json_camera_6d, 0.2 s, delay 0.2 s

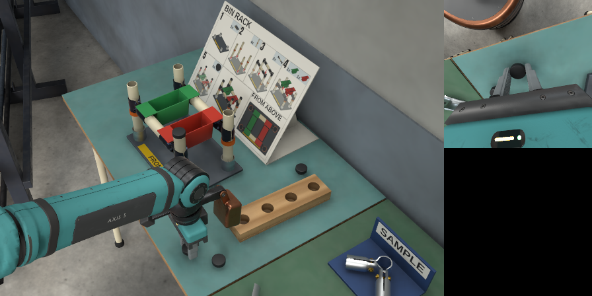R -77 230 1179, 0 73 69, -48 -60 64, 31. Camera 1798, 0 -72 -69
{"arm": {"position": [-0.077, 0.230, 1.179], "rotation": [-0.875, 0.336, -0.350, -0.485, -0.601, 0.635], "gripper": 0.031}}

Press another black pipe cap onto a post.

{"arm": {"position": [-0.077, 0.223, 1.172], "rotation": [-0.874, 0.337, -0.351, -0.486, -0.601, 0.635], "gripper": 0.000}}
